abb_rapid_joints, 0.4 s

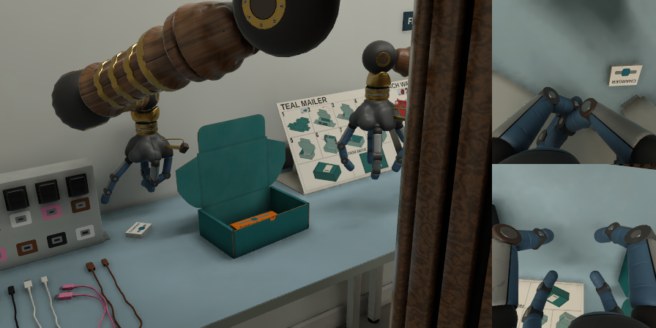R joints 77 64 -102 136 63 -101 9, 456 -290 153, 0 0 -100, 63 77 0, 95, tips 0 -57 178, 58 0 178, -1 57 178, -57 0 179. L joints 31 70 -90 67 71 -83 35, 811 208 68, -1 2 -100, -100 5 1, 0, tips 0 -36 113, -20 1 135, -3 2 155, -133 0 166. Torso joints 404. Base. Camera -405 577 590, 82 -46 -34, -50 -87 -4
T_ROB_R: MoveAbsJ [77.0,64.3,-101.9,136.2,63.3,-100.6,8.6], vmax, fine, tool0;
T_ROB_R: g_MoveTo 95.3;
T_ROB_R: Set_thumb [0.0,-57.4,178.4];
T_ROB_R: Set_index [57.5,-0.2,178.2];
T_ROB_R: Set_middle [-0.6,57.4,178.3];
T_ROB_R: Set_ring [-57.5,-0.1,178.6];
T_ROB_L: MoveAbsJ [30.7,69.8,-90.5,66.8,70.6,-82.7,34.9], vmax, fine, tool0;
T_ROB_L: g_MoveTo 0.0;
T_ROB_L: Set_thumb [0.0,-36.4,113.2];
T_ROB_L: Set_index [-20.3,1.0,134.6];
T_ROB_L: Set_middle [-3.5,1.5,155.3];
T_ROB_L: Set_ring [-133.1,-0.3,165.7];
Set_torso [403.7];
Set_base [0.0,0.0,0.0];

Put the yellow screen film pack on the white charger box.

T_ROB_R: MoveAbsJ [77.1,64.3,-101.9,136.2,63.3,-100.6,8.6], vmax, fine, tool0;
T_ROB_R: Set_thumb [0.0,-57.3,178.4];
T_ROB_R: Set_index [57.7,-0.1,178.1];
T_ROB_R: Set_middle [-0.5,57.5,178.2];
T_ROB_R: Set_ring [-57.5,-0.2,178.5];
T_ROB_L: MoveAbsJ [30.1,69.6,-92.0,57.6,70.2,-78.8,23.7], vmax, fine, tool0;
T_ROB_L: Set_thumb [0.0,-34.5,121.2];
T_ROB_L: Set_index [-26.8,-0.3,120.1];
T_ROB_L: Set_middle [-0.2,13.5,142.4];
T_ROB_L: Set_ring [-133.4,-0.3,165.5];
Set_base [0.2,-0.1,0.0];
